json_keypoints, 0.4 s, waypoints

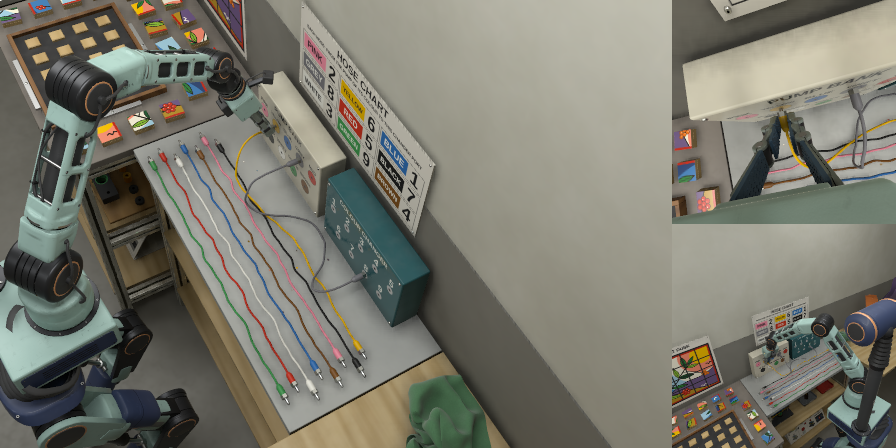R 631 169 142, 42 -4 -91, -9 -100 0, 14. Base. Camera -12 -875 1543, 37 42 -83, 81 -58 6
{"arm": {"points": [580.5, 173.6, 250.8, 632.3, 186.0, 141.9, 629.1, 151.7, 142.0]}, "base": [0.0, 0.0, 0.000]}

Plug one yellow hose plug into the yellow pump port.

{"arm": {"points": [593.6, 171.0, 252.4, 647.8, 176.5, 144.9, 645.9, 156.6, 144.9]}}
